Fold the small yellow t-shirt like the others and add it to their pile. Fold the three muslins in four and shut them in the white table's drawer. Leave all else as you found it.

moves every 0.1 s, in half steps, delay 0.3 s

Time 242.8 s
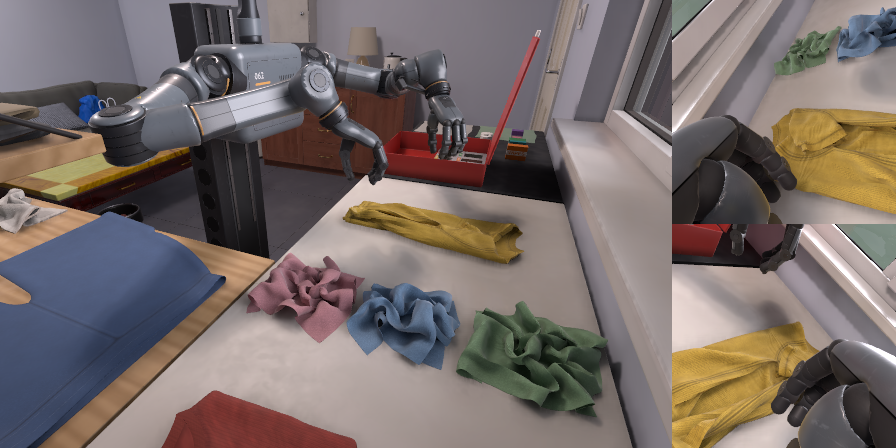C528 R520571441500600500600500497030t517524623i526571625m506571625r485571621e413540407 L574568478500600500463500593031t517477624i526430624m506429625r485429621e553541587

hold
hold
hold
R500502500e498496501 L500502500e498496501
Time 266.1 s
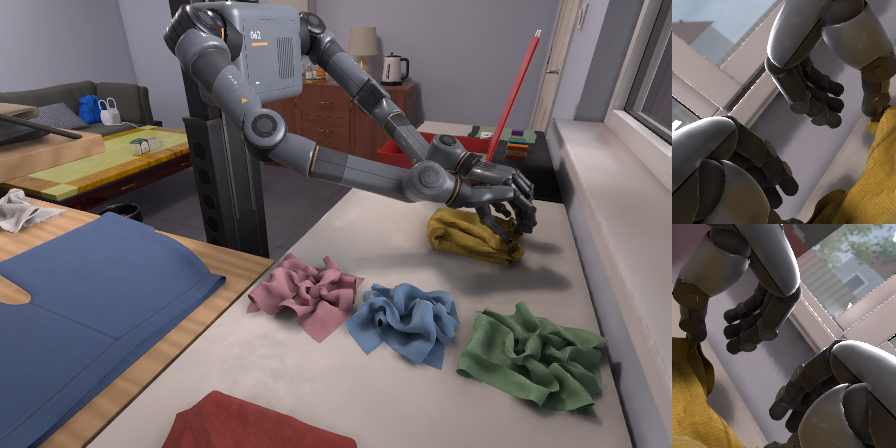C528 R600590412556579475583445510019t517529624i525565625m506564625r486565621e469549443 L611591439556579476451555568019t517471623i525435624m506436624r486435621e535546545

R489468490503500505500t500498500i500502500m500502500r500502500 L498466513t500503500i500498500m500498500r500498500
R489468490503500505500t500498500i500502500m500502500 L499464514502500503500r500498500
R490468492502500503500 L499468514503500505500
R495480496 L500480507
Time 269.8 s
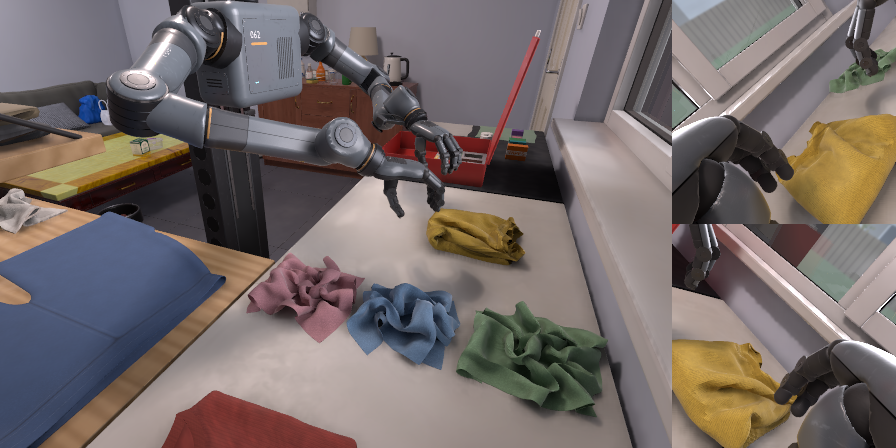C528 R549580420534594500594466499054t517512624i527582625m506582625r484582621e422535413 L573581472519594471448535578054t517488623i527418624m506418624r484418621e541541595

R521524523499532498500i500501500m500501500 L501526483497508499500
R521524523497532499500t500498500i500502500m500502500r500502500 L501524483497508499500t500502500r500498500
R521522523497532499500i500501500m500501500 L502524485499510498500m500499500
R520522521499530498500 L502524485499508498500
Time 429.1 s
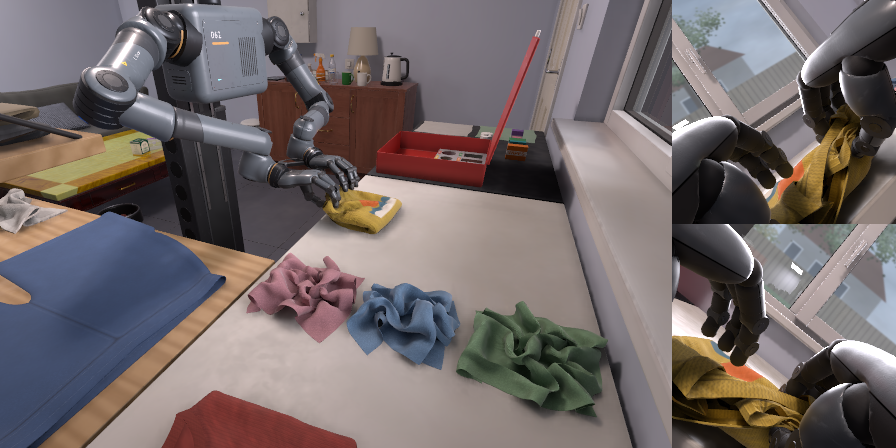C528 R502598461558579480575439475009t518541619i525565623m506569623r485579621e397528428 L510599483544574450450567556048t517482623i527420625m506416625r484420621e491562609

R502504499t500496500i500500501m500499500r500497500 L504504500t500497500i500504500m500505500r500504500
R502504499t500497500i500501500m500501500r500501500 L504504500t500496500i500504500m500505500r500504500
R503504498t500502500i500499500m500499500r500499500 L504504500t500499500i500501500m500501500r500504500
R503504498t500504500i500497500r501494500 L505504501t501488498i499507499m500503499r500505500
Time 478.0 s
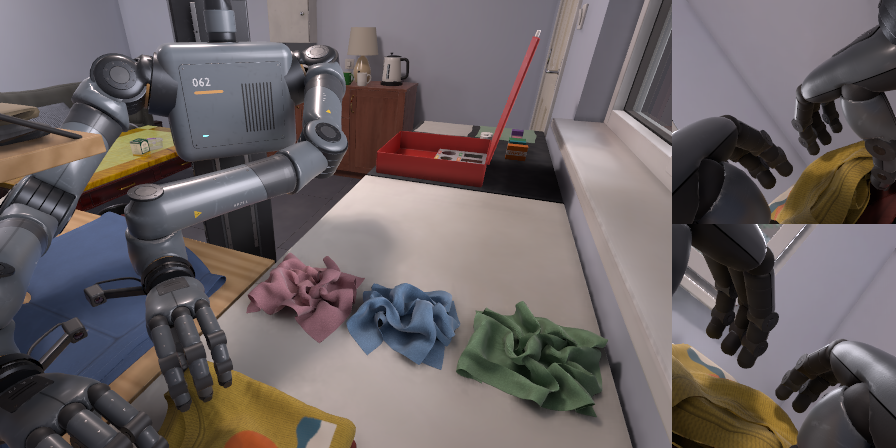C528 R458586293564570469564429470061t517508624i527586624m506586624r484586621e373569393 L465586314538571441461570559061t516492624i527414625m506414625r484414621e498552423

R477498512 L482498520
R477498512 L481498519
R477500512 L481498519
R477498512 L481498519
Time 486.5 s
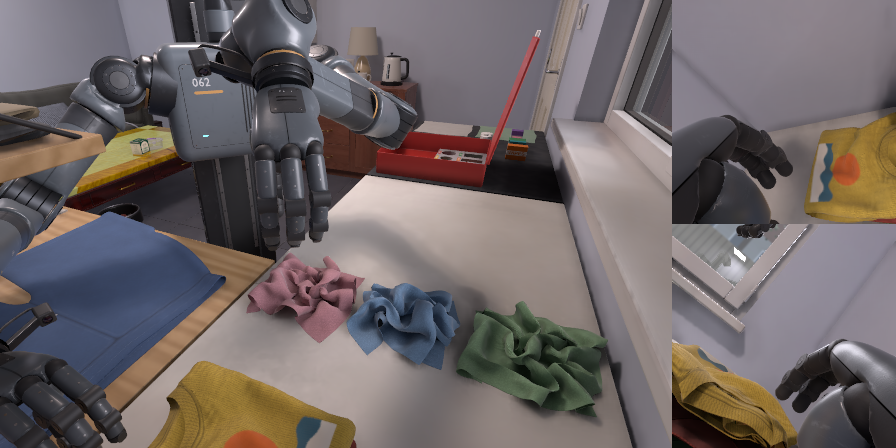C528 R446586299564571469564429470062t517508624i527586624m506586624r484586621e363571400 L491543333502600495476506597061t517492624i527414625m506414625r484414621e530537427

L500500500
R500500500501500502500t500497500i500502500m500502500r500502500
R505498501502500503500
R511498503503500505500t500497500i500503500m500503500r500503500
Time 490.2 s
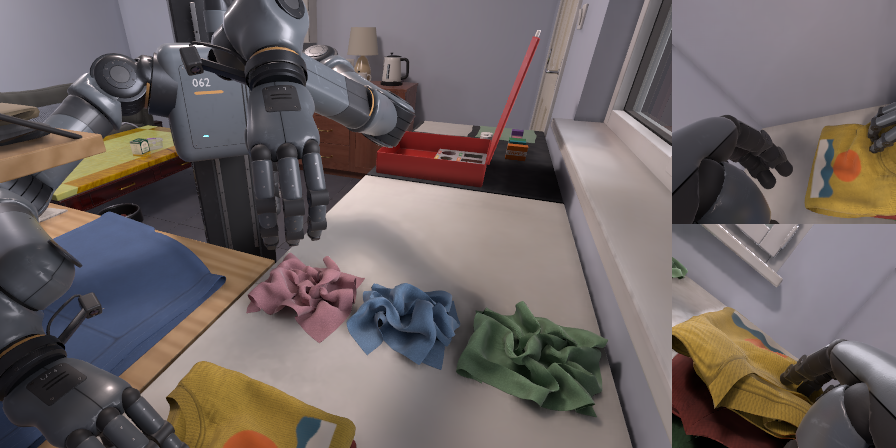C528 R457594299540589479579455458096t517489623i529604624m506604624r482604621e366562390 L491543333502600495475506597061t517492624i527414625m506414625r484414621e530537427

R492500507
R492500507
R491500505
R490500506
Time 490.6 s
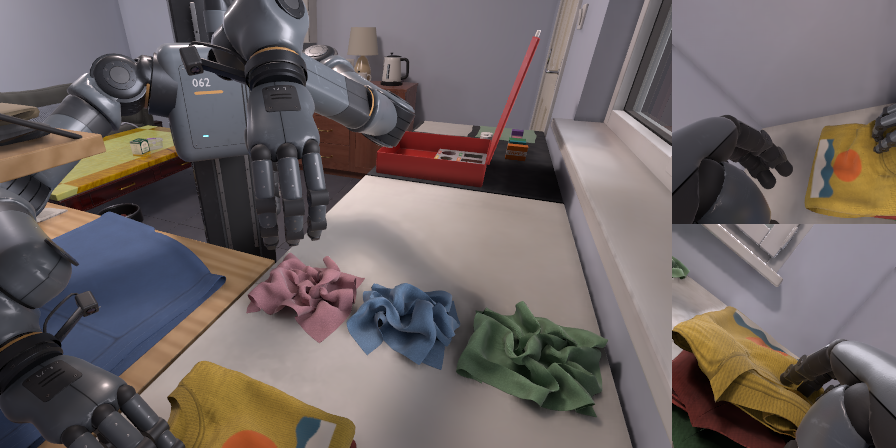C528 R455594300540589479579455458096t517489623i529604624m506604624r482604621e364562391 L491543333502600495475506597061t517492624i527414625m506414625r484414621e530537427

R490500506
R492500507
R492500507
R491500505
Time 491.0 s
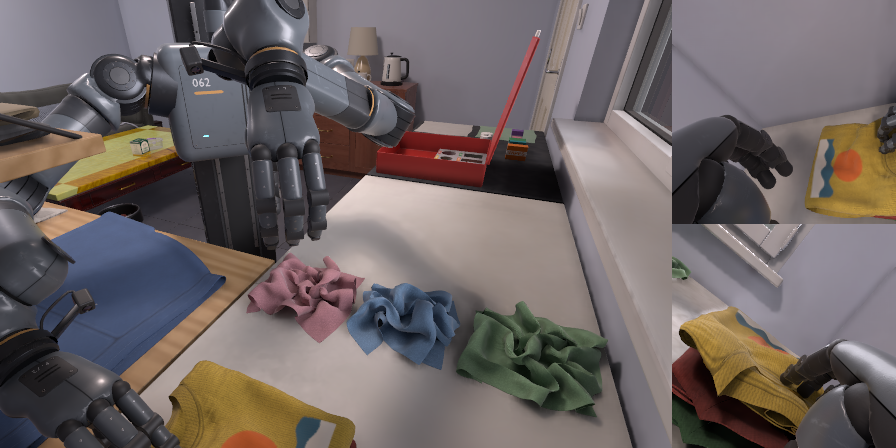C528 R453594301540589479579455458096t517489623i529604624m506604624r482604621e362562393 L491543333502600495475506597061t517492624i527414625m506414625r484414621e530537427

R495494503498500497500
R498486501496500493500
R498484501495500491500
R498486501495500491500
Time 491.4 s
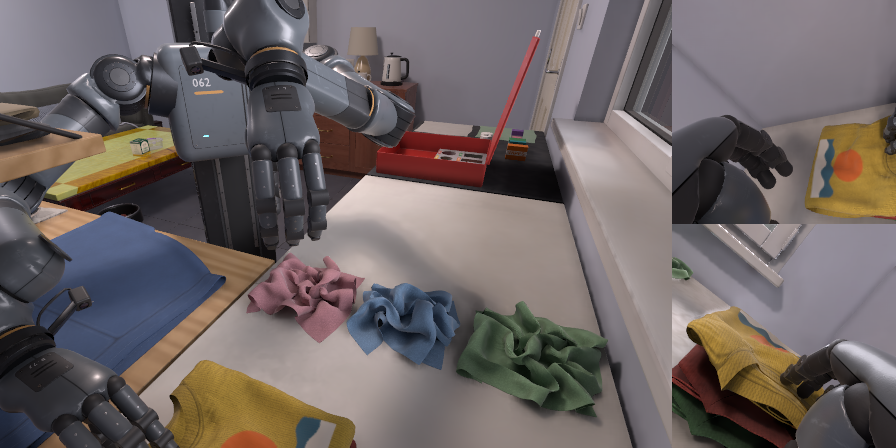C528 R451594302540589479579454458096t517489623i529604624m506604624r482604621e360562394 L491543333502600495475506597061t517492624i527414625m506414625r484414621e530537427

R500486500495500491500
R501484502495500491500
R501484502497500490500
R500486500497500490500
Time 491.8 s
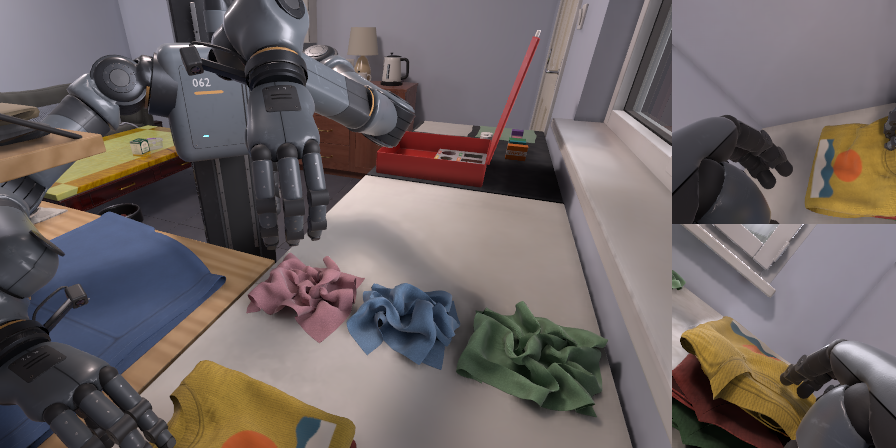C528 R451591302546585475576448460096t517489623i529604624m506604624r482604621e359563395 L491543333502600495475506597061t517492624i527414625m506414625r484414621e530537427

R500492500
R500498500499500498500
hold
hold
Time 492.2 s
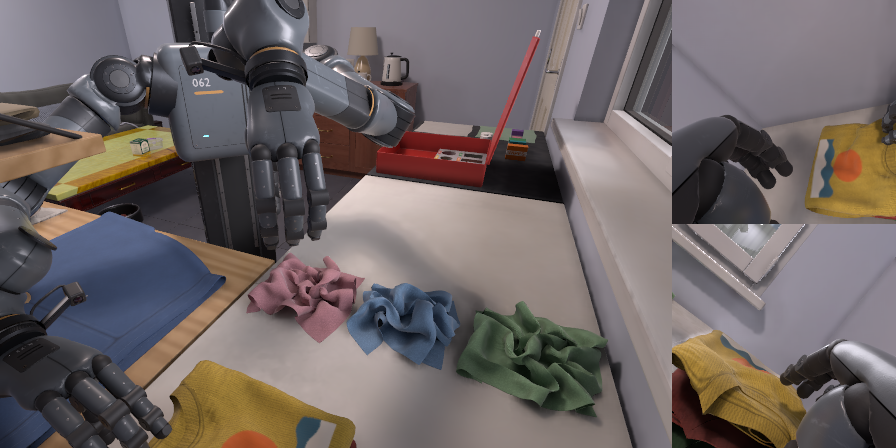C528 R451588302552581473572442462096t517489623i529604624m506604624r482604621e359564397 L491543333502600495475506597061t517492624i527414625m506414625r484414621e530537427

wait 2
R501500502
hold
R501502502
hold
R500500500
B499500500
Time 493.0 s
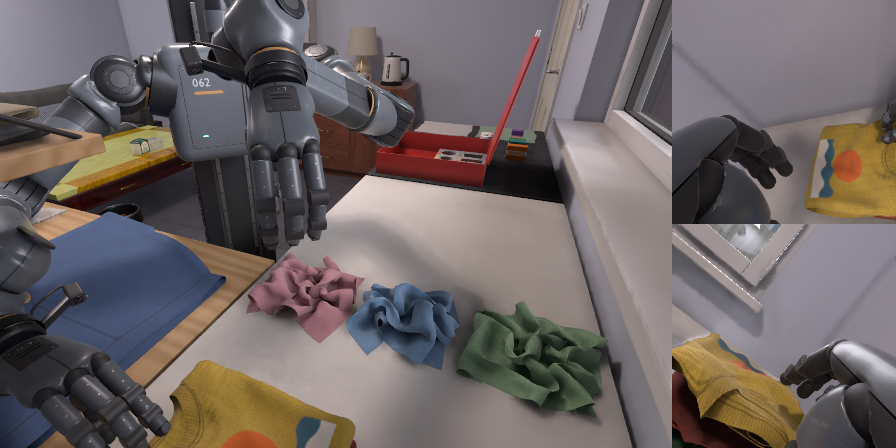C528 R451588303552581472572441462096t517489623i529604624m506604624r482604621e359564397 L491543333502600495475506597061t517492624i527414625m506414625r484414621e530537427

B491500500
B476500500
B461500501
B452500501
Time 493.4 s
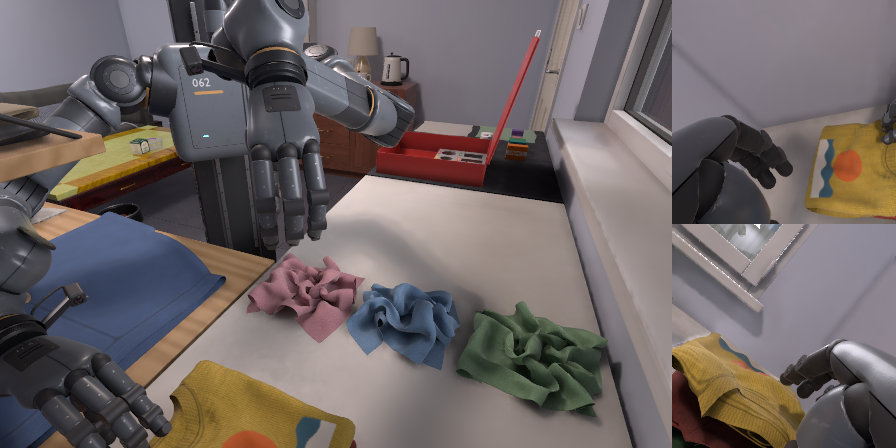C528 R451588303552581473572441462096t517489623i529604624m506604624r482604621e358564398 L491543333502600495475505597061t517492624i527414625m506414625r484414621e530537428

B450500501
B455500500
L503506493501500502500 B467500500
B484500501
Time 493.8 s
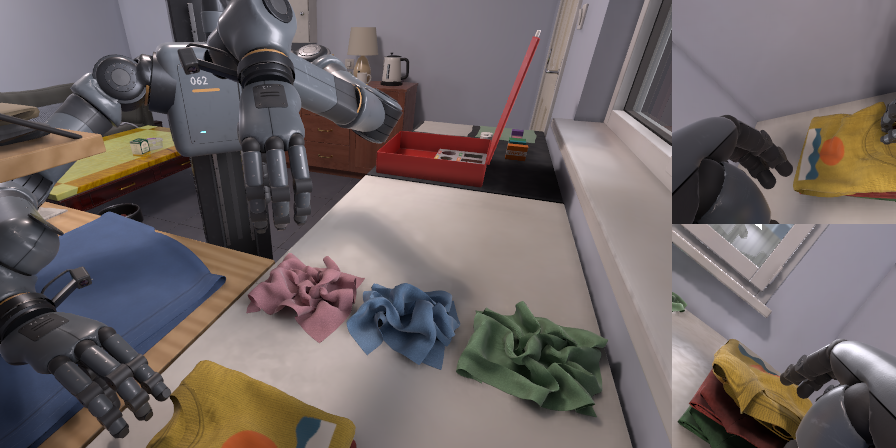C528 R444588319552581473572441462096t517489623i529604624m506604624r482604621e350564416 L484543349502600495475506597061t517492624i527414625m506414625r484414621e522537446

B496500507
B501500522
R504502500 L504502500 B501500541
R507498503 B500500556
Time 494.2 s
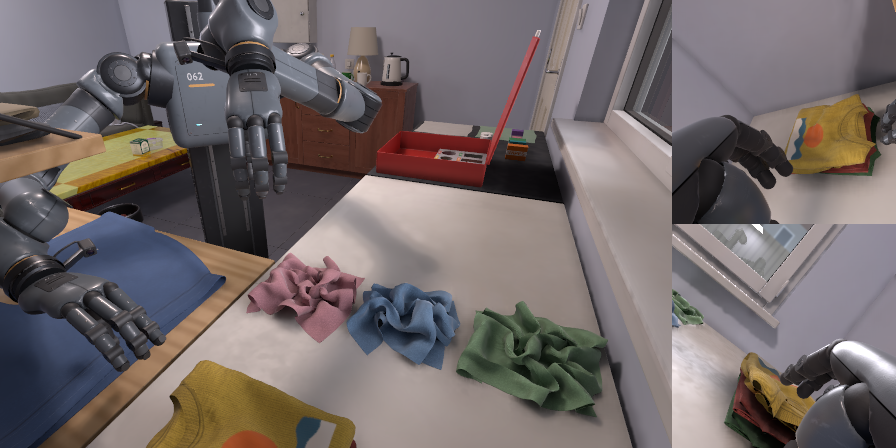C528 R439587330552581472572441463096t517489623i529604624m506604624r482604621e347564424 L478542361501600494475506597061t517492624i527414625m506414625r484414621e518537455

L508498505 B500500560
B500500555
B500500543
L495500499 B500500526
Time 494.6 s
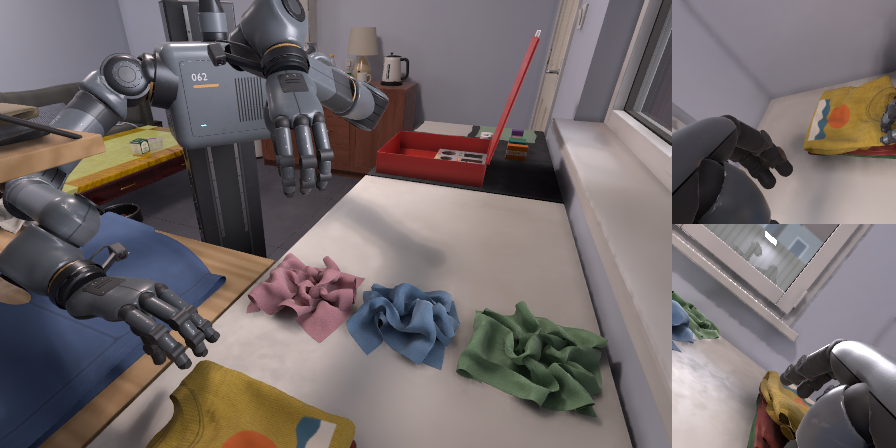C528 R464588333555581480576441472096t517489623i529604624m506604624r482604621e362564413 L498543368502600495463505593061t517492624i527414625m506414625r484414621e526537469

L495498499
R495498499 L493500497
L496500498
hold
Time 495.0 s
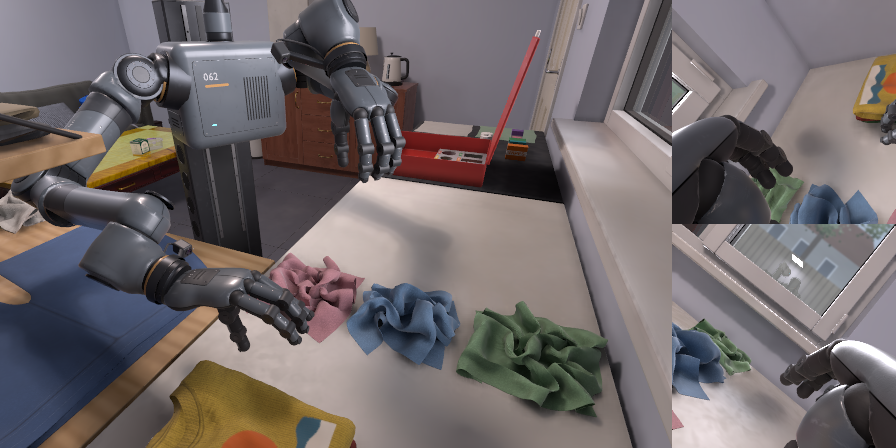C528 R485588339557581486579442481096t517489623i529604624m506604624r482604621e371564407 L515543378502600495452505588061t517492624i527414625m506414625r484414621e530537478

hold
hold
hold
hold
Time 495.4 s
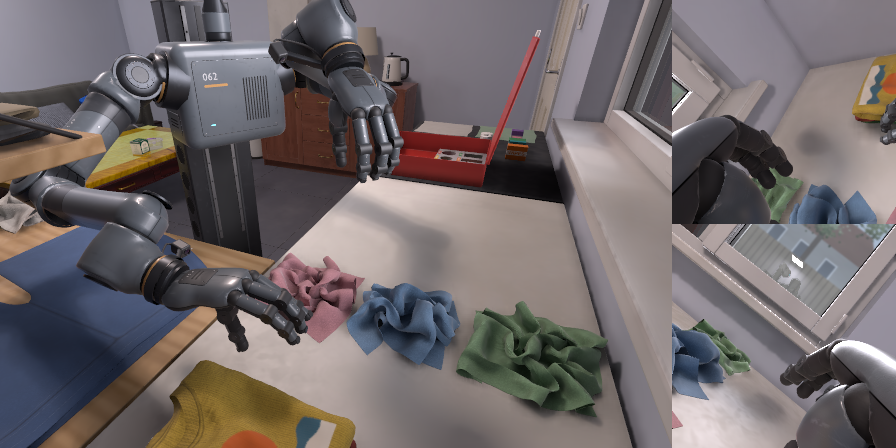C528 R483588338557581486579441481096t517489623i529604624m506604624r482604621e370564408 L514543377502600495453505588061t517492624i527414625m506414625r484414621e529537478

R504496502501506506500t500503501i500496501m500496500r500496500 L499522510500492500500t500498500i500501500m500501500r500502500
R508490505506512513500i499494501m500495500r500495500 L500546519500484500500t501491500i500505500m500503500r500504500
R509486507507512515500t500503501i499494500m500495500r500495500 L499556522500482500500t500499500i500501500m500501500
R509488507507514515500t500505500i500496499m500495500r500495500 L497554523500482500500t501489499i500507500m500504500r500504500
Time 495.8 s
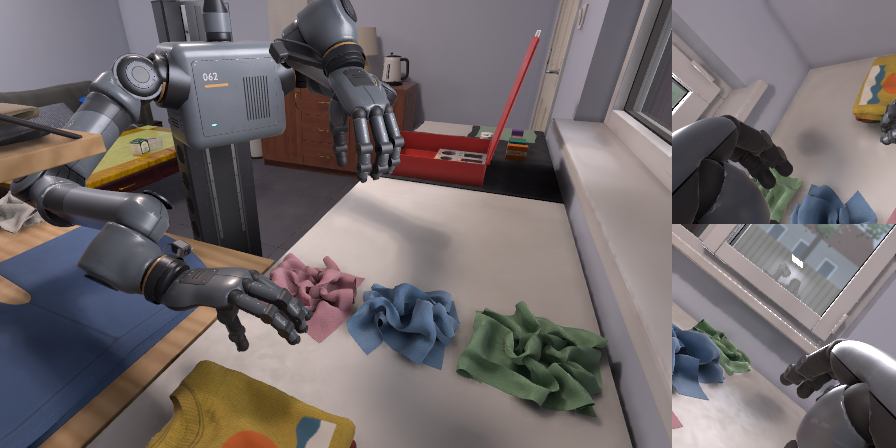C528 R483588338556581486579442480096t517489623i529604624m506604624r482604621e370563407 L514543377503600495452506588061t517492624i527414625m506414625r484414621e530538478

R508490505507514515500t500504500i500497499m500495500r500495500 L496554521500482500500t500499500i500502500m500502500r500502500
R509490504505514516500t500506500i500495500m500495500r500495500 L498556520500482500500t500496500i500503500m500502500r500504500
R509488504504514514500t500504500i499494500m500495500r500495500 L498556520501482502500t500486498i499509499m500506499
R508490505506514513500t500507500i499493500m500495500r500495500 L499554522501482502500t500498500i500504500m500505500r500504500
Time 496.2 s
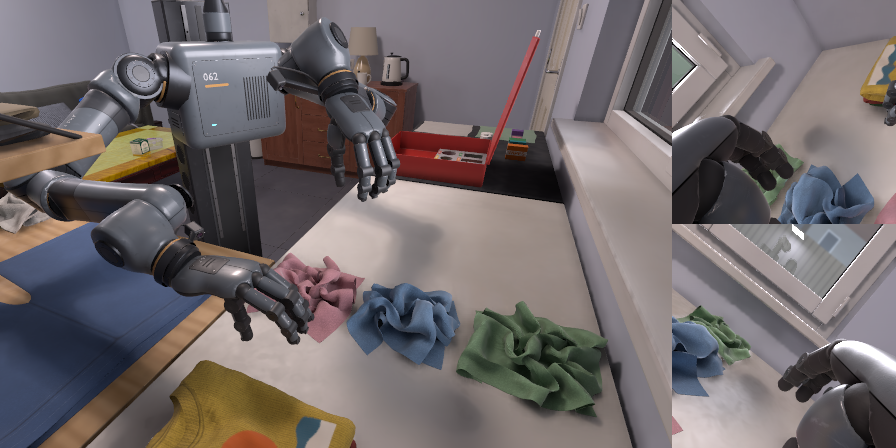C528 R484586339545588485582453469085t517495624i528596624m506598624r483597621e371562406 L514555382503600495441506580049t517484624i527420625m506417625r484419621e530546482

R508490505507514515500t500504500i499494500m500495500r500495500 L496554521502482499500m500505500
R508492505505514516500t500506500i499494500m500493500r500495500 L495554519502482499500t500501500i500501500m500501500r500503500e497524514
R509500507507512515500t500509500i499494500m500495500r500495500 L498554515500484500500t500501500i500501500m500502500e497520511
R512508509508512514500t500506500i499494500m500493500r501493500 L500556512501486502500t500497500i500502500m500501500r500503500
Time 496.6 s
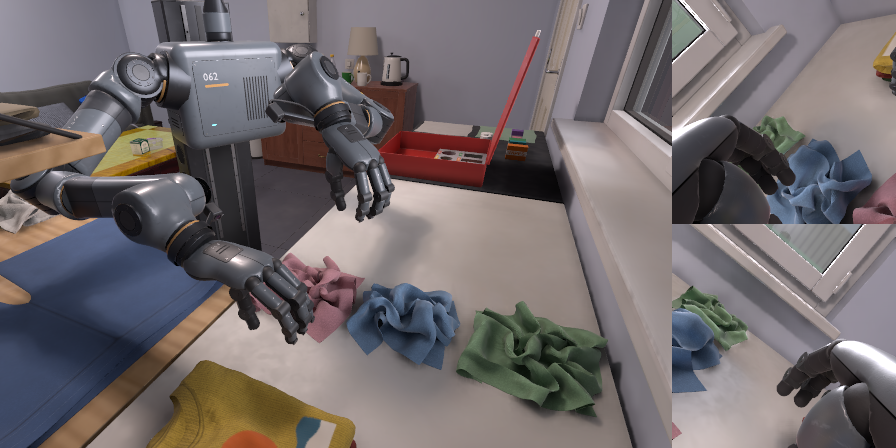C528 R485584340533593484583463458072t517502624i527589624m506591624r483591621e375562404 L513567386503600496430505571037t517478623i526425625m506422624r485423621e529554485

R515512510509512515500t500509500i499494500 L499556510501486502500t500488498i499507499m500504499
R513514511509510515500t500505500i500495500m500493500r501493500 L498556508501486502500t500499500i500503500m500504500r500504500
R513512511510510513500t500509500i500495500 L498556508501486502500t500496500i500503500m500502500
R513514511510510513500t500510500i499493500m500493500r501493500 L498556508502486499500t501492498i500505499m500503499r500503500
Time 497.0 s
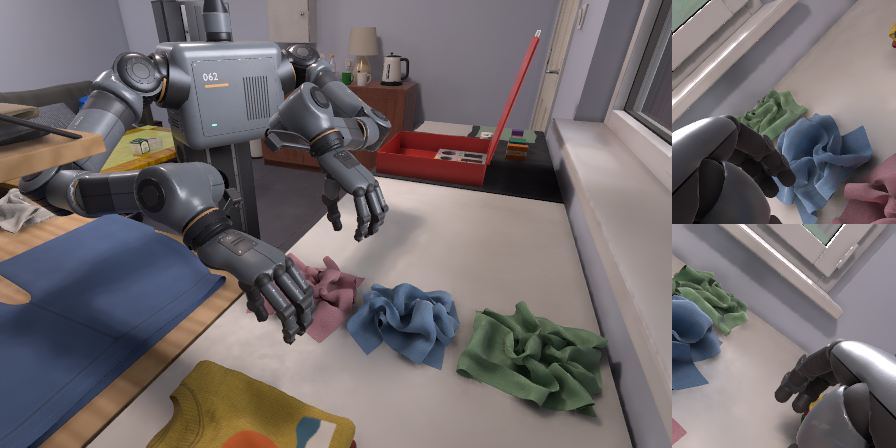C528 R487585342521597487582476448056t517509624i527581624m506584624r484584621e381562403 L513580390503600497422505562036t517478623i526427625m506424624r485426621e527559487

R512512509509512515500t500510500i500496500m500490500r501490500 L499556510502486499500t500502500i500501500m500503500
R512512509508510514500t500503500i500496500m500495500r500495500 L498550508501488502500t500497499i500503499m500502500
R509506507505506509500t500503500i500496500m500495500r500495500 L499532505t499507502i500497501m500501501
Ri500496500m500497500r500497500 L501510502500498500500i500498501
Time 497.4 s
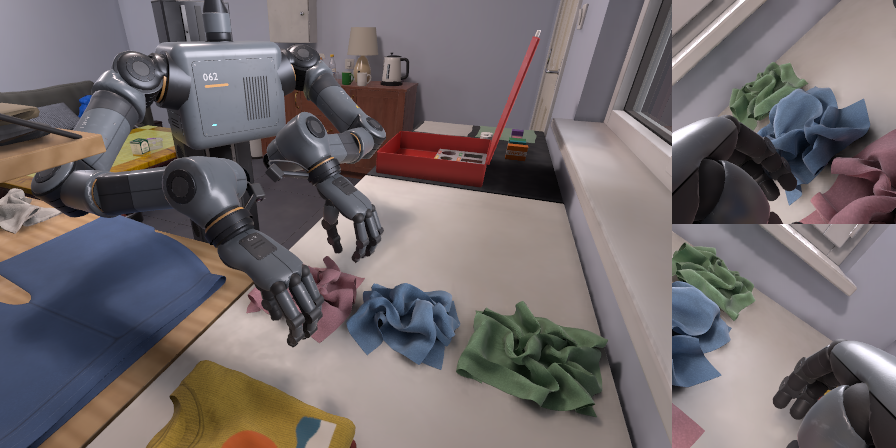C528 R490588344510599494579489440038t517520624i526574624m506576625r485576621e388561401 L512592392504600498416504553022t518470622i525433624m506429624r485429621e524564489

Rt500509498i500497499m500497499
Rt500501500i500499500m500499500
Rt500507499i500497500m500498500
Rt501514496i499492499m500496499 L500500500
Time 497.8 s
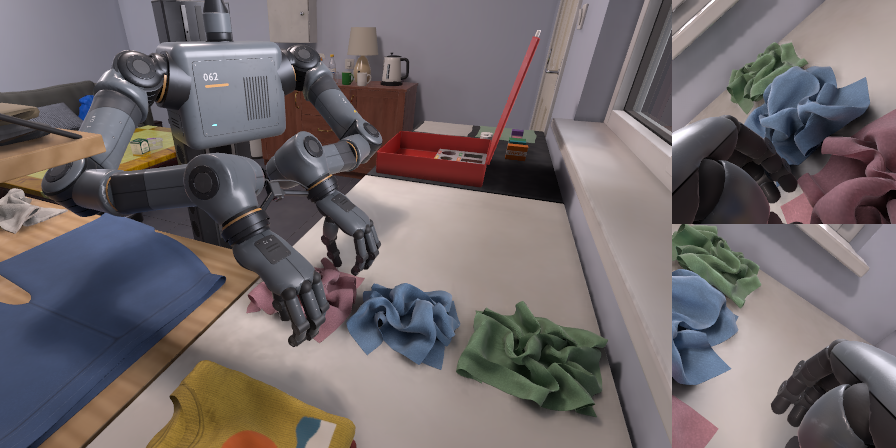C528 R491589345504600497577495436029t517524624i526569624m506569625r485569621e391561401 L512598392503600498413503550028t517475624i526431625m506430624r485430621e523566489

R500500500t500497500i500500501m500500501 L498502501
Rm500502500 L497510502e504498502
Rt499490502m500502501 L497514502
Ri500502500m500501500 L497516502
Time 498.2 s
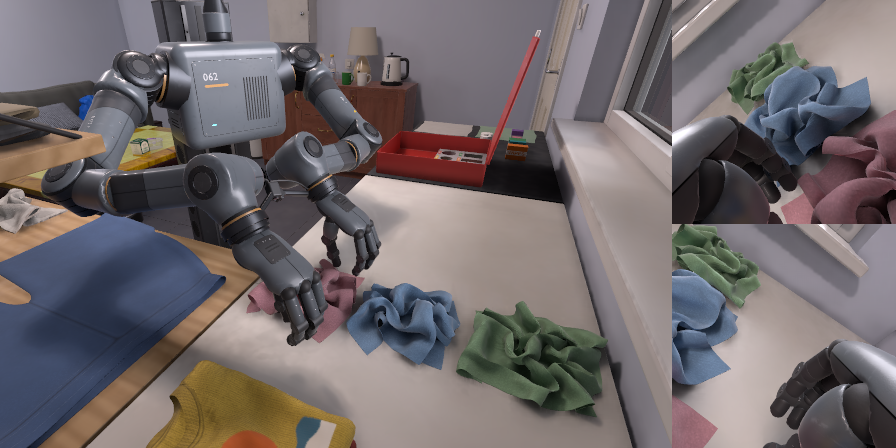C528 R491589345504600497577495436013t518535621i525564624m506566624r485569621e391561401 L512598392503600499413503550029t517476624i526431625m506430625r485430621e523566489

L495516503
L495516503
L497510502
L498504501
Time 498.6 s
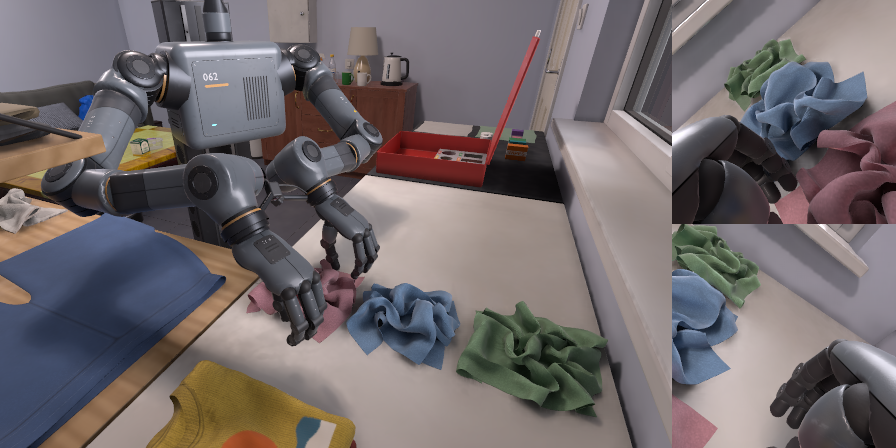C528 R491589345504600497577495436026t517525623i525568625m506569625r485569621e391561401 L512601393503600499413503550029t517476624i526431625m506430625r485430621e523566490

hold
hold
L500500500
L500502500
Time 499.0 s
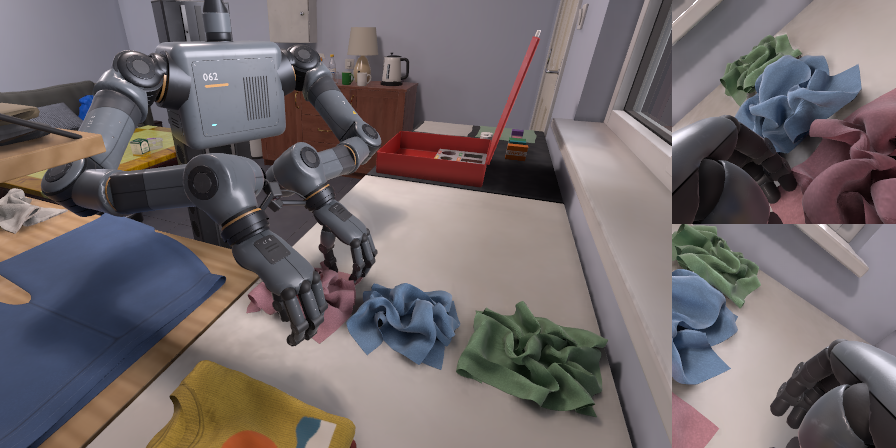C528 R491589345504600497577495436027t517525623i525569625m506569625r485569621e391561401 L511603393503600499413503550029t517476624i526431625m506430625r485430621e523567490

L500504500
L500506500
L500506500
L500504500
L500506500499500503500
hold
